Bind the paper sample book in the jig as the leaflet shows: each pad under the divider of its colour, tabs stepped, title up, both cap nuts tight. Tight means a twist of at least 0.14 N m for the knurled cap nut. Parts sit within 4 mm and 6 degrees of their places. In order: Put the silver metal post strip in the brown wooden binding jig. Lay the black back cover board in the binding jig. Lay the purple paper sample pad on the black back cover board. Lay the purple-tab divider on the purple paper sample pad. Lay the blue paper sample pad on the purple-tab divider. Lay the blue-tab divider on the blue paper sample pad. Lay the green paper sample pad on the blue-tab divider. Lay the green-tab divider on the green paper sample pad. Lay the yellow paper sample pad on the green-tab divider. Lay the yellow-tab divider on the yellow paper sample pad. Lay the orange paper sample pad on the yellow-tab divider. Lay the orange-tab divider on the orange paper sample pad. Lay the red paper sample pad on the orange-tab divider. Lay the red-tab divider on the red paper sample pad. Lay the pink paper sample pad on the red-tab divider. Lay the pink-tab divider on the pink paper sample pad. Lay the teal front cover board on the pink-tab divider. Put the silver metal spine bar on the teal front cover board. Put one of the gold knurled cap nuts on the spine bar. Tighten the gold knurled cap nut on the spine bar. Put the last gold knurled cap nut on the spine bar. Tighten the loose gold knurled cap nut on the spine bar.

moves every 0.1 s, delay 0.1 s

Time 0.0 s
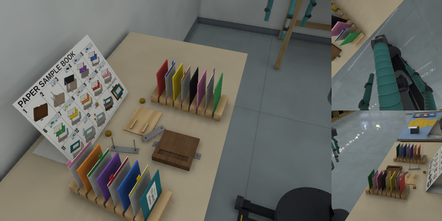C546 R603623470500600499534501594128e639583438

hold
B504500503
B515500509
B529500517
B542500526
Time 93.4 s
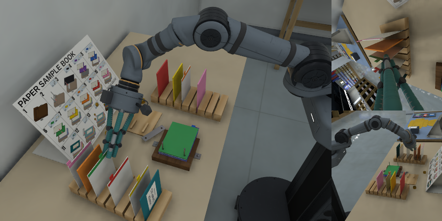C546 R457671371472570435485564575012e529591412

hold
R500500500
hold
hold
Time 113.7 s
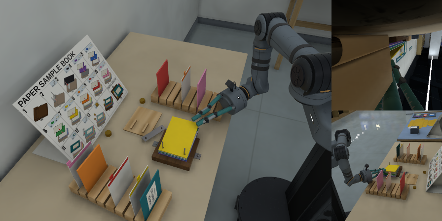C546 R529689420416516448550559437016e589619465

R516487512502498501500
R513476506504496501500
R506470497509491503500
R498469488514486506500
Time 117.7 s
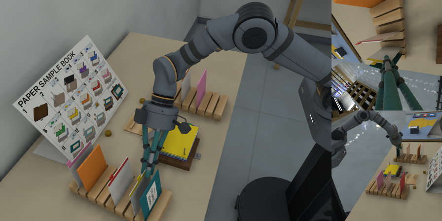C546 R486672356479580443489556582007e549578390

hold
hold
hold
R500492500
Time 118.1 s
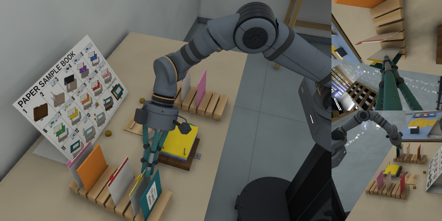C546 R486672356479580444489555583006e549578390

R499482500499500500500
R499470502498500500500
R499460504496500501500
R501452510490501504500
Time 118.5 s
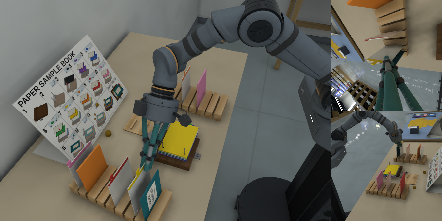C546 R486662356478579442489557581005e551574391

R504447516484501508500
R505443520479501510500
R506444521478502509500
R509458524478506503500
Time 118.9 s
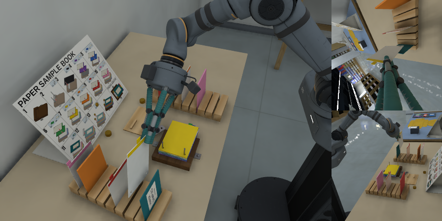C546 R488639363468560426483573566005e558566399

R514475526478509496500e510501526
R517493527479511492500
R519507526480512489500
R520516527481512488500
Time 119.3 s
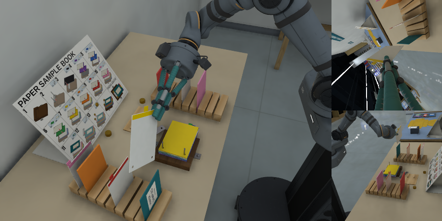C546 R494630374459538417496590543005e563565410

R521519528482512487500
R521521528482512487500
R521521527482512487500
R521521527482512487500
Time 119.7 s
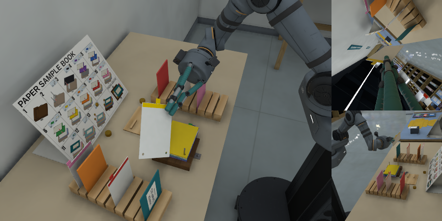C546 R503639386448523418520597515005e564571423

R521521527483512487500
R521521528483512488500
R521521528482512488500
R520522528482512487500
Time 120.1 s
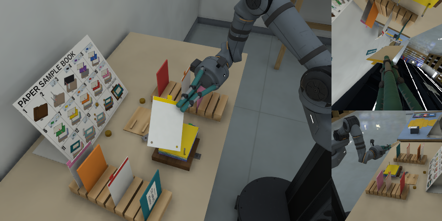C546 R512648398436512424537591483005e568581439

R520522527483512487500
R519524526483512487500
R518527525483512487500
R514531523484512488500
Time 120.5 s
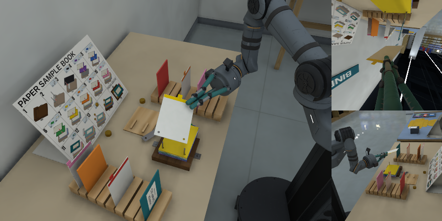C546 R520658410424506435547574452005e576593454

R511534520485511489500
R507531514489508491500
R504527509493505494500
R502522505497503496500
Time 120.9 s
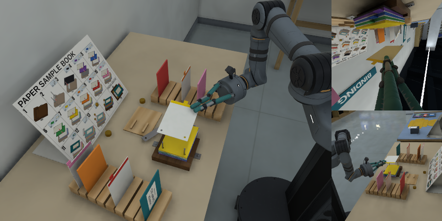C546 R525671418416504445547556432005e585609465

R501516502
R500509500e501505495
hold
hold
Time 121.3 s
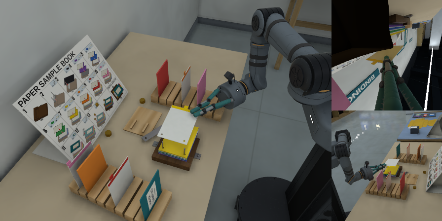C546 R525678419416505447548554430005e586615466

R500499501
hold
hold
hold
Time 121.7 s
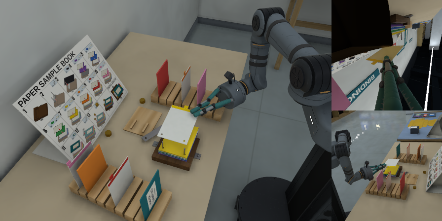C546 R525677419416506447548554430005e586615465

hold
hold
R501505498
R501510495
R501513495
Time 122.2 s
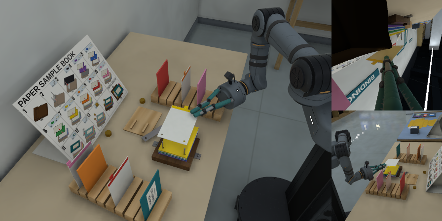C546 R525678418416506446548554430005e586616465

R501514496
R501512497
R500509499501500499500
R500506500
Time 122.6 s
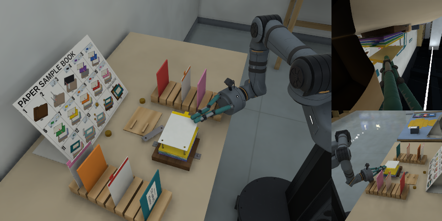C546 R526684417416505447547554430005e587622466

R500504500501499499500
R499502500
hold
R500500499
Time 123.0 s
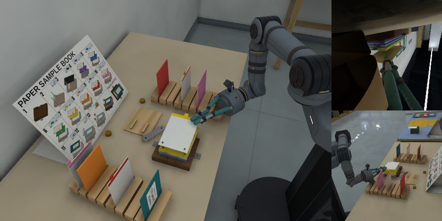C546 R525685417416507446549554431005e586622466

R501500499
R502500499
R501501500501500500500
R500501501
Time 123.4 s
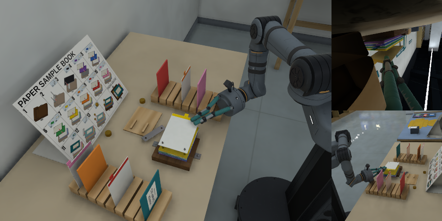C546 R526686416416507446548554431005e586622465

R499502501
R499504500501500500500
R499506499502500499500
R500505499504500498500
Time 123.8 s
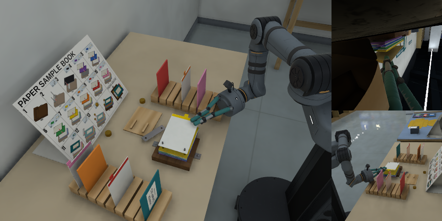C546 R525687417416508446548555432005e586623465

R500503499506500497500
R500502499506500498500
R500501499505500499510
hold
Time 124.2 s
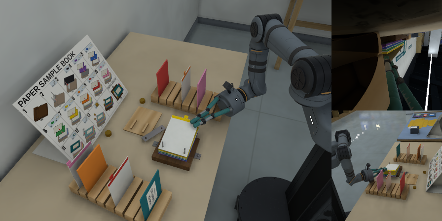C546 R525688416416514447550558436005e586620464

R500500500
hold
hold
hold
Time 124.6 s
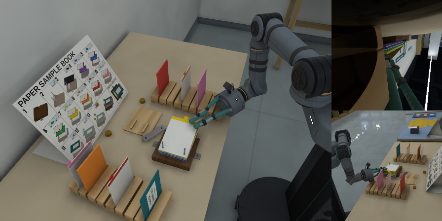C546 R525688416416516448550560437016e586619464

R504500505
R509500510
R514500513
R516499514500500500507
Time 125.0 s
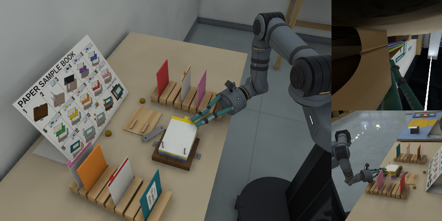C546 R528688419416516448550560437016e588619465

R516490513501499500500
R512479509502498501500
R502470499507494504500
R491466491513489507500
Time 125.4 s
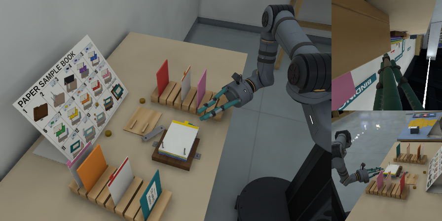C546 R534682423417516447551562440023e595614469

R483465485516486509500
R480465484517485510500
R476467483517485511500
R470471483517485511500
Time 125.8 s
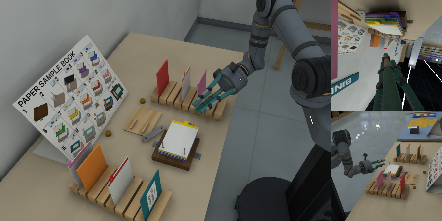C546 R527667417427521435551580469023e584595460

R462477481516485511500
R456482480516485511500
R451485479517486511500
R448487479517487511500
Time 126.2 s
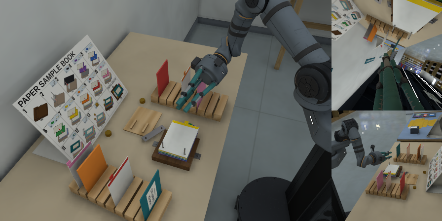C546 R510658409440529426542591501023e570584446

R446489478517487511500
R445490479517487511500
R446491479517487511500
R447493480517487511500
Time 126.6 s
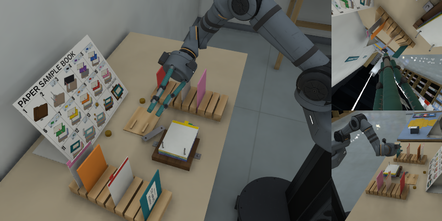C546 R487653399451540422523592532023e556581432

R449497480518487511500
R451502482518488511500
R455508483517488511500
R459512484516489510500
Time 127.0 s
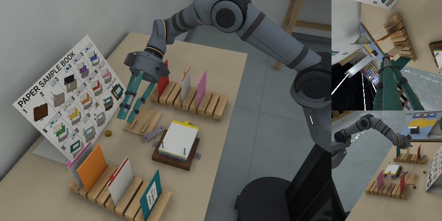C546 R466652391461553425500582558023e543585424

R468517486512492508500
R477521489508495506500
R486522493505498504500
R493518495
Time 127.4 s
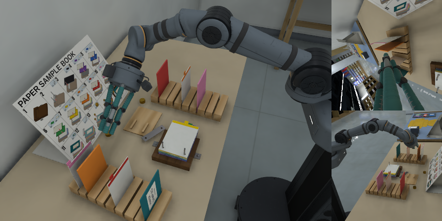C546 R454660384465562429484571569023e533594420

R498511498500501501500
hold
hold
hold
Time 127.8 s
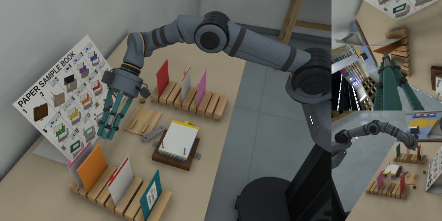C546 R453663384464561430483570570023e532597419

R496506496
R493511491
R492514487499500499500
R492513486
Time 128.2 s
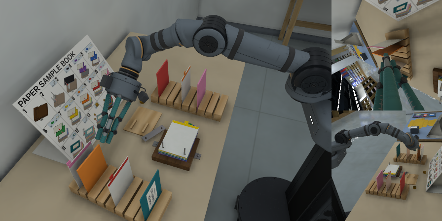C546 R451666381465561430484570569023e531600418

R493512487
R495509488500500501490
R497505493500499501500
R500502498500498500500
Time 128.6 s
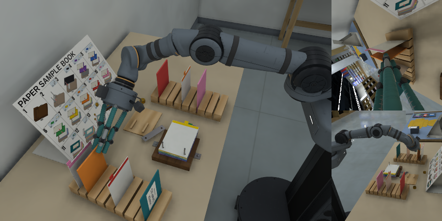C546 R449671375465561429484571569020e528605416

R500500501500498500500
R500500500499498500500
hold
R500500500500499500500
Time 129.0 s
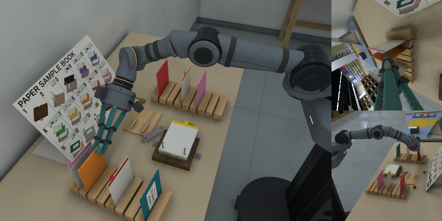C546 R449671375467561428482571568013e527608417

hold
R501500501500500500487
R500500501
R500500500
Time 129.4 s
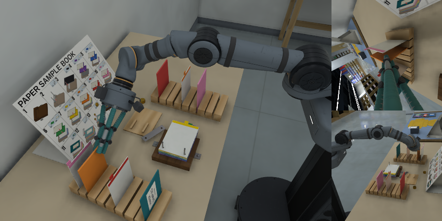C546 R449671375468561427481571568012e527608417

hold
hold
hold
hold
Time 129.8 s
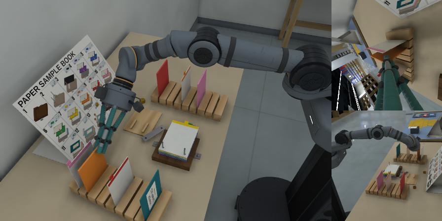C546 R449671375468561428481571568010e527608417

hold
R500492500
R499482500
R500469503499500500500
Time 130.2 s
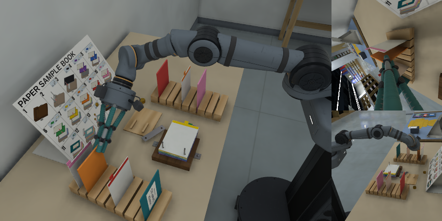C546 R449669375468561428481571568010e527607417

R502460508496500502500
R507454519490500505500e511482515
R513453529484500507500
R516452536480500509500
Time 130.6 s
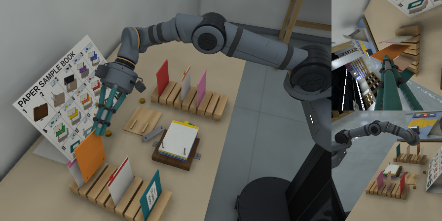C546 R450652381464552422478576561010e530599420

R518454538479501509500
R523464535479505503500
R530476528478508497500
R534488520479510493500
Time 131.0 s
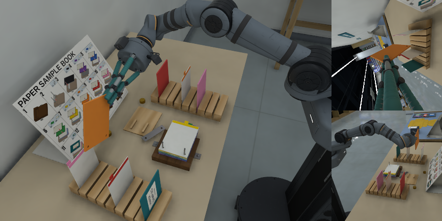C546 R459634396455524414475589538010e538593432

R536498517480511489500
R537506514481511487500
R538512512481511487500
R539516510481511487500
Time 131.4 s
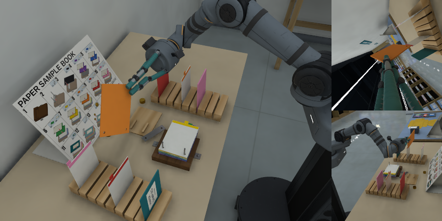C546 R475634404441507419494599513010e549588436

R539518509481511487500
R540520509481511487500
R540521509481511487500
R540521509481511487500
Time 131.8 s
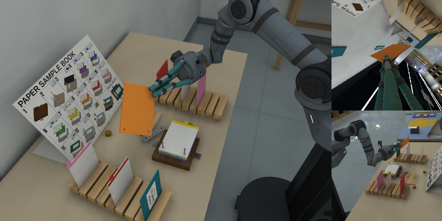C546 R492642408427498431513598484010e559588441

R540521509481511487500e528514520
R539523508482511487500
R537526508482511487500
R534530508481512487500
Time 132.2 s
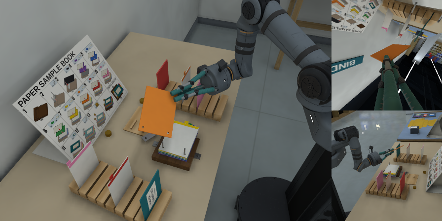C546 R509651412415496447524586455010e570594449

R532534508481512487500
R529535507482511488500
R525534506484510488500
R519531504487507490500
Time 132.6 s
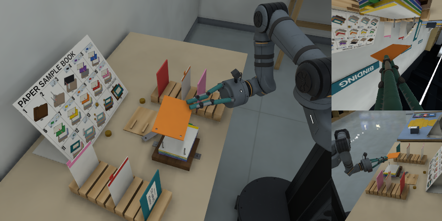C546 R522665416407499464527565429010e585608460

R513527502491504493500
R506522502496502496500
R502517501499501498500
R501510500
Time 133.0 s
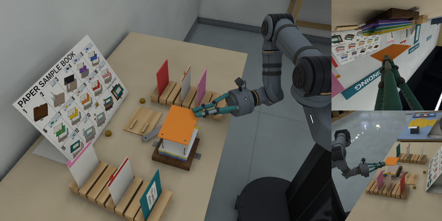C546 R526676417405504470527555421010e595619464

hold
hold
hold
hold
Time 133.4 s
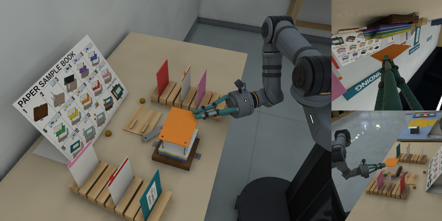C546 R527677417405504470527555421010e596621464

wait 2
R500505500
R500510500500501500500
R501513500
R501513501500501499500
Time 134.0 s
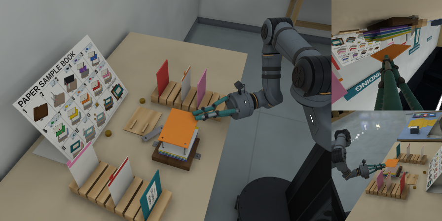C546 R527680417405504470527555421010e596624464

R500510501
R500507500
R500504500501500500500
R500502501
